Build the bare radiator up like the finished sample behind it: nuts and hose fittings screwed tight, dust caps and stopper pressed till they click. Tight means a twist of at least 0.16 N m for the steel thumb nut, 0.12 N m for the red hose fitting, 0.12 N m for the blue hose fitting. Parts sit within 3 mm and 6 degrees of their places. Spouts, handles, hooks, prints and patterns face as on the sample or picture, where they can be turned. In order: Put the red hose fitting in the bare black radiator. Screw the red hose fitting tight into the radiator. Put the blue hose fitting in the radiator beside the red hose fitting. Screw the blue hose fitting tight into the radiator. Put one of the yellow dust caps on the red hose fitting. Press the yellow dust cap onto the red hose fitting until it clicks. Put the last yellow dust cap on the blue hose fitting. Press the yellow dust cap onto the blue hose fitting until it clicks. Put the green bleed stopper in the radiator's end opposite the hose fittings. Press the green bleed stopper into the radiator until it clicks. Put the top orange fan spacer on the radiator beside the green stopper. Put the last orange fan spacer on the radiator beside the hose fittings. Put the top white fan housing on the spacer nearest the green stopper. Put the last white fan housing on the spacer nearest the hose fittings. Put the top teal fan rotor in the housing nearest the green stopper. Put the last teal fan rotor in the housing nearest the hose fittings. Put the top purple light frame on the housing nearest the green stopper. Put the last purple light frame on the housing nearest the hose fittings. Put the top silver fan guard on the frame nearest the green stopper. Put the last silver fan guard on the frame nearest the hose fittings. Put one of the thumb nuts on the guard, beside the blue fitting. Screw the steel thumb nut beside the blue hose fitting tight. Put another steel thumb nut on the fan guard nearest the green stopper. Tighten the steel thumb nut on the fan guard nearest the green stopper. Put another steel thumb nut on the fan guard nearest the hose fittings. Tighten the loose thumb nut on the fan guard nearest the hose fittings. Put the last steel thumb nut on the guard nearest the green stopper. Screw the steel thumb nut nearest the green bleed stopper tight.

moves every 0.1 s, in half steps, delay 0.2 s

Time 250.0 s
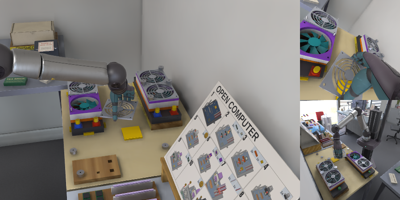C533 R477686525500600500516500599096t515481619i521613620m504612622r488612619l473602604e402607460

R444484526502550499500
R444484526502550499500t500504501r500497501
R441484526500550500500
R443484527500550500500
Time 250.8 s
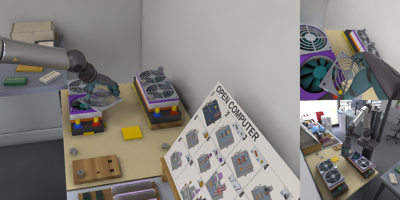C533 R458682534500600500567500574096t516481619i521613620m504613622r488612619l472602603e376597465

R444488526502550499500
R446490525502552499500
R453498521502550499500
R462506517500548500500
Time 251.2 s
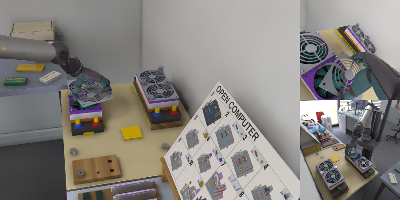C533 R450680538500600499583500555096t516481619i521613620m504613622r488612619l472603603e367595466

R475514510500540500500
R485518507500530500500
R493516501502520499500
hold
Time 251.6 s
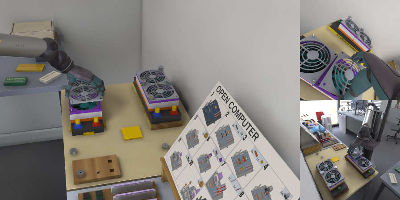C533 R443681542500600500596500529096t516481619i521613620m504613622r488612619l472603603e365595468

hold
R499500498
hold
hold
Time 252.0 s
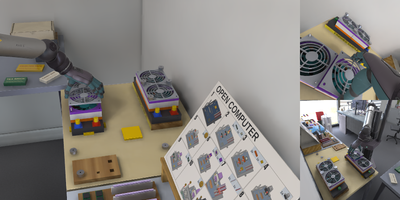C533 R443683542501600500597499523096t516481619i521613620m504613622r488612619l472603603e365595469

hold
hold
R499498496t498503501m499498501r500496501
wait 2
R498508494
R499516493502498499500
R499522493
R499522496
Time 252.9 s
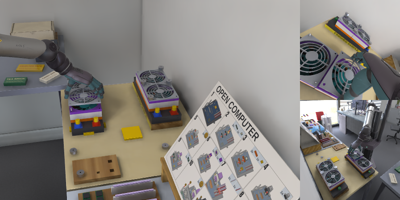C533 R443683542501600500597499523096t516480619i521612620m503612623r487611619l472603603e365595469

R498522497
R498520497
R500518497
R500516497t498504501i500496502m501498500r500499501
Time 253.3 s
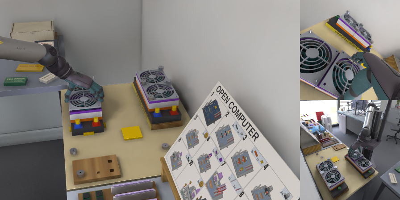C533 R443687541501600501597499524096t516481619i521613620m503612623r487611619l472603603e366595470

R500512497
hold
R499502496r500495502
hold
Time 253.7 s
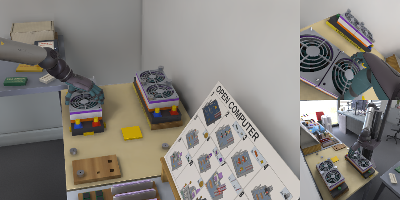C533 R443690542501600501597499524096t515481619i521613621m504613622r487612619l472603603e367596471

hold
Rt498502500i500497501m500499500r500496501
Rt499501500i500499500r500499500l500501500
Rt500499499i500501499m500501499r500501499
Rt499497499i500503498m500503498r500503498l500502499
Rt501495498i500505497m500505497r500505497l500504497
Rt499495497i500505497m500505497r500507495l500512491
Rt499498498i499503498m500503498r500505496
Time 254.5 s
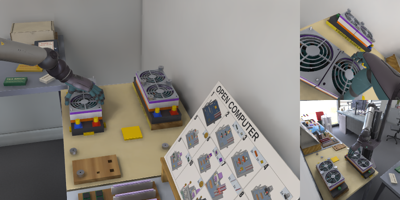C533 R443690541501600501597499524096t516479618i522614619m504614621r488613618l472604603e367596471

Rt499500499r500502498
R499496498i499499500
R499486498i500499500
R501474494
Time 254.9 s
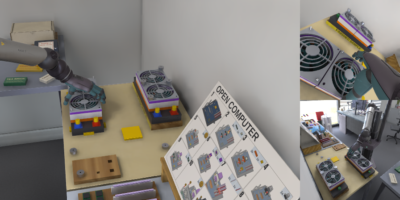C533 R443690541501600501597499524096t515476616i521619617m504619618r487620614l473614595e367596471

R501458479
R503448462498500501500
R503450455
R502460460
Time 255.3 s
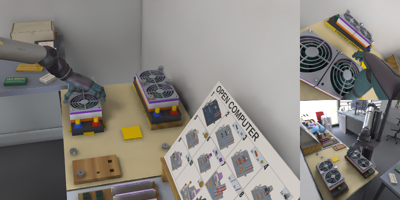C533 R443687541501600501597499524096t515476616i521618617m504619618r487619614l473614595e366595470

R502476473500500503500
hold
hold
hold
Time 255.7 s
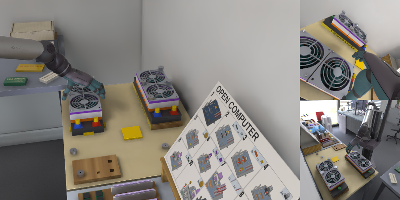C533 R443680534500600500597500524096t515476616i521618617m504619618r487619614l473614595e362595464

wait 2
Rt500501501i501499501m500499500r500498501
Rt501504503i501495504m501496502r499481504l500493505
Rt503508505i502491506m501492505r501438492l502464512
Rt503510506i502490506m502490506r502426465l505433494
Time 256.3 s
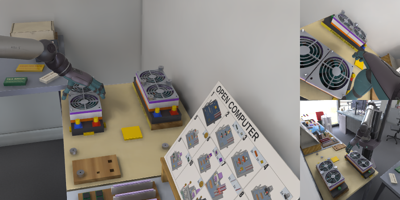C533 R443680534500600500597500524096t515476616i521617617m504618618r487619614l473614595e362594464

Rt500508504m501491505r502448453l506435462
Rt498505502i501496502m501495503r502480461l505463456
Rr501497482l501493471
Rl500500492
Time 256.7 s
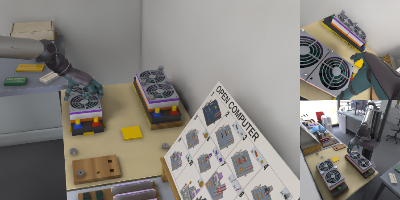C533 R443680534500600500597500524096t517484622i523609623m506610623r489548595l475559601e362594464

Rr500500498l501500498
Rr500500499l501500498
Rr500500499
R499500493t500516502i500489501m500489500l500500497
R501502482500502500500t500518502i500488501m500488500
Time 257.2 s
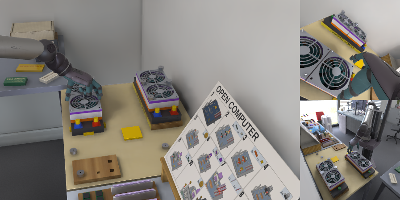C533 R443680534500600500597500524096t515488623i524606624m506607626r490540567l479539562e362594464

R504506459500506500500t500516501i500487501m500489500l500500499
R507510434500510500500t500511500i500489500m500489500
R510516409500514500500t499512500i500488500m500488500
R511518387500518500500t500514500i500490500m500488500
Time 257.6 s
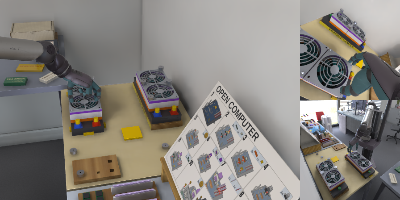C533 R444681531500600500598500522073t516505625i524592626m506594626r490540566l479539560e361594463

R512520376499520498500t500512500i500489500m500488500
R512522369499520498500i500489500m500488500
R512522369500520500500t500502500i500495500m500494500
R510524367500520500500t500502500i500495500m500495500
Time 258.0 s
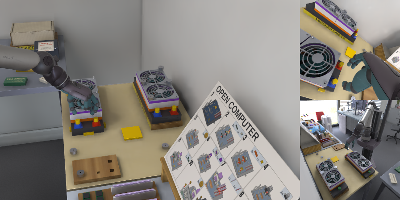C533 R446684513500600500599500512043t515520625i524578626m506579626r490540566l479539560e357594458

R512524369500520500500t500503499i500497499m500498499r500500499l500500499
R512524369500520500500t500501500i500498500m500498500l501500500
R513524368500520500500m500499500l501500500
R513522368499520498500
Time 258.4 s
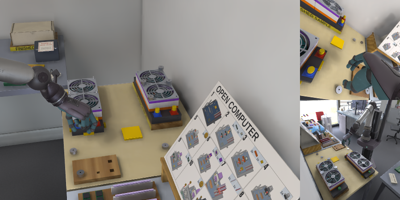C533 R448688492500600500600500501034t515523624i524571625m506572625r490540566l479539559e351594453

R511522372499520498500
R510520380497520500500
R509518399498516501500
R508514423500512500500
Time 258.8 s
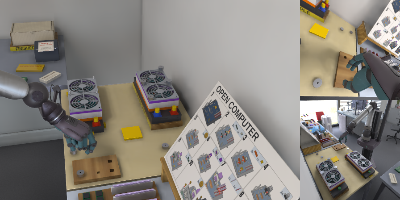C533 R450692470500600500599500490034t515522625i524572626m506572625r490540566l479539559e349595452

R506510449500508500500
R502504473
hold
hold
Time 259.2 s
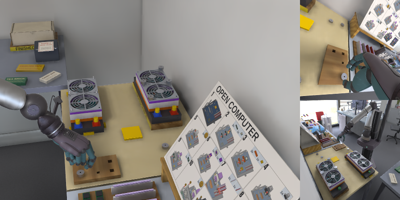C533 R452694458500600500599500483034t515522625i524572626m506572625r490540566l479539559e350595454

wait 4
R500500500
hold
hold
R500508500
R500518500
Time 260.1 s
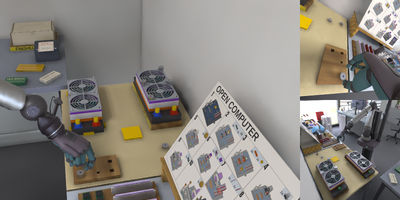C533 R452694458500600500598500483034t515522625i524572626m506572625r490540566l479539559e350595454

R500532500500502500500
R499542498
R499542498
R499534498
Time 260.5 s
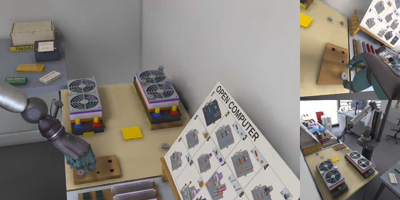C533 R452697458500600500598500482034t515522625i524572626m506572625r490540566l479539559e352594455

R499522498
hold
hold
hold
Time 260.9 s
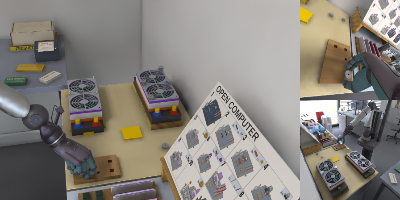C533 R452702458500600500598500482034t515522625i524572626m506572625r490540566l479539559e356594457

hold
Rt500513500i500487500m500488500
hold
Rt500512500i500490500m500488500
Rt500504499i499499499m500499499
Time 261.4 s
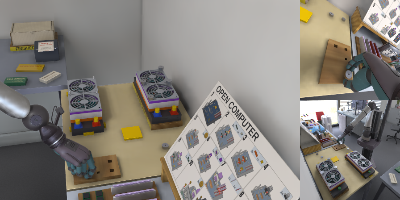C533 R452703458500600500598500482023t515528625i524566626m506566626r490540566l479539559e357594458

Rt501509496i499498498m500498497r500500498l500500498
Rt501512495i499496497m500496496r500500497
R500492500i499495498l500500497
R500480500t500511497i499493499m500493498r500500497
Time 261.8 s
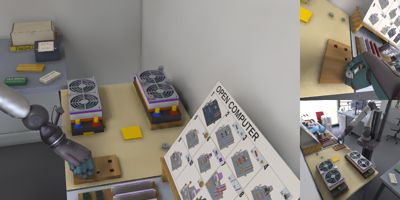C533 R452703458500600500598500482018t515530625i524563626m506564626r490540565l479539559e357594458

R497468512502496499500r500500497l501501497
R489460534500488500500
R481456566500480500500t501512497r500500497l501501498
R473456595500470500500i499495498l500500498
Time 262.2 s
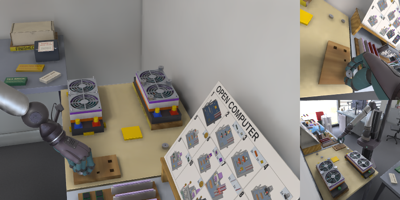C533 R452700459500600500599500483017t515531624i524562626m507564625r490540561l479540555e355594457

R468458614500464500500
R464458622500462500500r500501498l500500498
R463458625501460502500
R465458627501460502500e496502472
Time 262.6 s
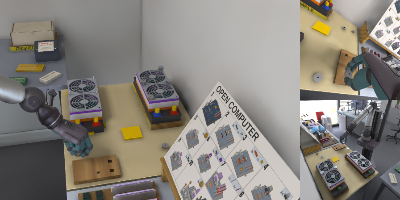C533 R447693474500600500600500499017t515531624i524562625m507564625r490540559l479540553e348595452

R465458627501460502500t502512497r500501499l500501499
R466460628501460502500
R465460627503460500500
R465460627502460499500r499501499l500501500
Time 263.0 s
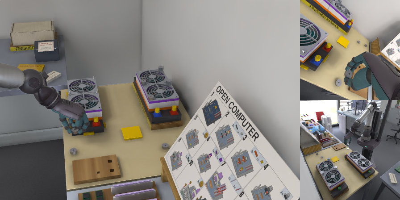C533 R441686495500600499598500522017t515531624i524562625m507563625r490541557l479541551e346595447

R464466622502460499500
R468476614500460500500
R475492591501464502500
R484508561501472502500
